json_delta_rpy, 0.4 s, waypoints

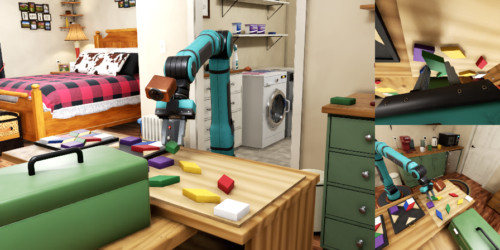R 685 395 968, 40 28 -87, -56 83 1, 37. Camera 1343 1218 1250, -64 -74 -22, -75 66 -2

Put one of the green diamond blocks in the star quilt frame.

{"arm": {"position": {"x": 9.5, "y": -132.1, "z": -9.9}, "rotation": {"roll": -0.1, "pitch": -0.3, "yaw": 17.4}, "grip": 0.00}}
